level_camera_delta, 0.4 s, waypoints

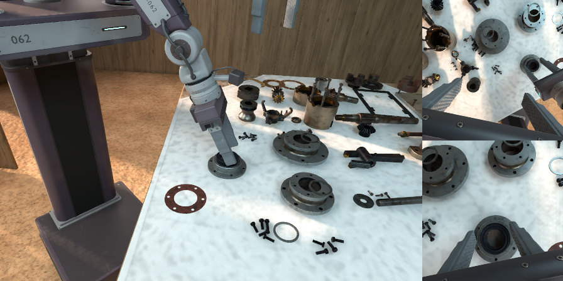R 64 389 564, 42 91 -5, -13 1 -99, 62. L 152 132 710, 0 100 0, -74 0 -67, 110. Camera 439, 2 54 84, 100 -4 0

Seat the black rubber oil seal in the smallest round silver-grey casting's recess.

R502498499500501500500 L500500500500500500500
